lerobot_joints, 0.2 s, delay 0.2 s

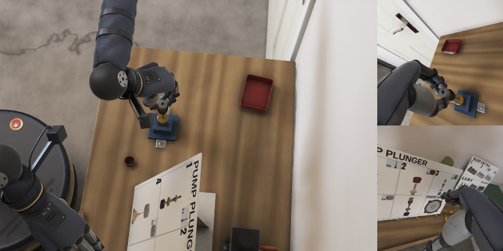R joints 98 14 -74 81 -119 93 -118, 622 -8 312, 0 0 -100, 100 0 0, 96, tips 15 -12 123, 21 106 124, 4 106 125, -13 107 122, -28 104 102. L joints 89 55 -91 109 59 -112 124, 514 341 150, 0 1 -100, -25 -97 -1, 12, tips 14 -32 124, 24 -62 126, 6 -57 124, -10 -43 57, -22 -42 52. Torso joints 716. Base. Camera 927 -73 1360, -25 31 -92, 77 64 1
{"right_j1.pos": 97.6, "right_j2.pos": 14.4, "right_j3.pos": -73.9, "right_j4.pos": 80.8, "right_j5.pos": -119.3, "right_j6.pos": 92.7, "right_j7.pos": -118.4, "right_grip.pos": 100, "right_thumb_x.pos": 14.9, "right_thumb_y.pos": -12.0, "right_thumb_z.pos": 123.1, "right_index_x.pos": 21.1, "right_index_y.pos": 105.6, "right_index_z.pos": 124.2, "right_middle_x.pos": 4.0, "right_middle_y.pos": 106.3, "right_middle_z.pos": 125.3, "right_ring_x.pos": -12.5, "right_ring_y.pos": 106.7, "right_ring_z.pos": 121.6, "right_little_x.pos": -28.2, "right_little_y.pos": 104.4, "right_little_z.pos": 102.2, "left_j1.pos": 89.4, "left_j2.pos": 54.6, "left_j3.pos": -91.5, "left_j4.pos": 109.1, "left_j5.pos": 59.1, "left_j6.pos": -111.6, "left_j7.pos": 124.3, "left_grip.pos": 12, "left_thumb_x.pos": 14.5, "left_thumb_y.pos": -32.4, "left_thumb_z.pos": 124.1, "left_index_x.pos": 23.8, "left_index_y.pos": -61.7, "left_index_z.pos": 125.7, "left_middle_x.pos": 6.0, "left_middle_y.pos": -56.8, "left_middle_z.pos": 124.5, "left_ring_x.pos": -10.0, "left_ring_y.pos": -42.6, "left_ring_z.pos": 56.8, "left_little_x.pos": -21.7, "left_little_y.pos": -41.9, "left_little_z.pos": 51.6, "t1.pos": 716.1, "forward.pos": 0.0, "left.pos": 0.0, "turn_left.pos": 0.0}

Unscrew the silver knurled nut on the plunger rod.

{"right_j1.pos": 97.3, "right_j2.pos": 14.4, "right_j3.pos": -74.0, "right_j4.pos": 81.1, "right_j5.pos": -119.5, "right_j6.pos": 92.6, "right_j7.pos": -118.1, "right_grip.pos": 100, "right_thumb_x.pos": 14.9, "right_thumb_y.pos": -12.0, "right_thumb_z.pos": 123.1, "right_index_x.pos": 21.1, "right_index_y.pos": 105.6, "right_index_z.pos": 124.3, "right_middle_x.pos": 3.9, "right_middle_y.pos": 106.3, "right_middle_z.pos": 125.3, "right_ring_x.pos": -12.6, "right_ring_y.pos": 106.7, "right_ring_z.pos": 121.6, "right_little_x.pos": -28.2, "right_little_y.pos": 104.3, "right_little_z.pos": 102.2, "left_j1.pos": 91.3, "left_j2.pos": 65.0, "left_j3.pos": -94.6, "left_j4.pos": 118.3, "left_j5.pos": 52.1, "left_j6.pos": -91.9, "left_j7.pos": 97.7, "left_grip.pos": 22, "left_thumb_x.pos": 14.1, "left_thumb_y.pos": -27.2, "left_thumb_z.pos": 124.1, "left_index_x.pos": 24.4, "left_index_y.pos": -67.1, "left_index_z.pos": 126.0, "left_middle_x.pos": 6.0, "left_middle_y.pos": -62.1, "left_middle_z.pos": 124.5, "left_ring_x.pos": -10.0, "left_ring_y.pos": -41.6, "left_ring_z.pos": 58.0, "left_little_x.pos": -21.6, "left_little_y.pos": -40.7, "left_little_z.pos": 52.8, "t1.pos": 719.4, "forward.pos": 0.1, "left.pos": 0.0, "turn_left.pos": 0.0}
